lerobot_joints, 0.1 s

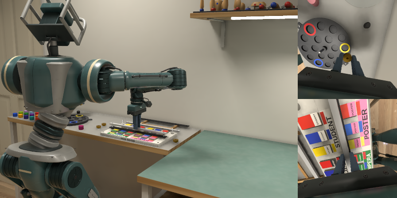R joints 93 58 -107 122 -97 77 -18, 372 -228 54, 0 0 -100, -99 13 0, 16. L joints 82 37 -80 69 82 -92 100, 575 263 99, 0 0 -100, 93 -36 0, 25. Torso joints 356. Base. Camera -1063 -906 514, 90 38 -19, 39 -92 1
{"right_j1.pos": 92.5, "right_j2.pos": 58.2, "right_j3.pos": -107.0, "right_j4.pos": 122.2, "right_j5.pos": -96.7, "right_j6.pos": 76.9, "right_j7.pos": -17.8, "right_grip.pos": 14, "left_j1.pos": 81.7, "left_j2.pos": 37.0, "left_j3.pos": -79.8, "left_j4.pos": 68.5, "left_j5.pos": 82.1, "left_j6.pos": -92.3, "left_j7.pos": 99.8, "left_grip.pos": 23, "t1.pos": 356.0, "forward.pos": 0.0, "left.pos": 0.0, "turn_left.pos": 0.0}

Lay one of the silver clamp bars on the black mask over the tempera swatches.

{"right_j1.pos": 91.9, "right_j2.pos": 58.1, "right_j3.pos": -107.3, "right_j4.pos": 122.0, "right_j5.pos": -97.4, "right_j6.pos": 76.3, "right_j7.pos": -17.8, "right_grip.pos": 8, "left_j1.pos": 81.7, "left_j2.pos": 37.0, "left_j3.pos": -79.7, "left_j4.pos": 68.6, "left_j5.pos": 82.1, "left_j6.pos": -92.3, "left_j7.pos": 99.8, "left_grip.pos": 0, "t1.pos": 356.1, "forward.pos": -0.1, "left.pos": -0.1, "turn_left.pos": 0.0}
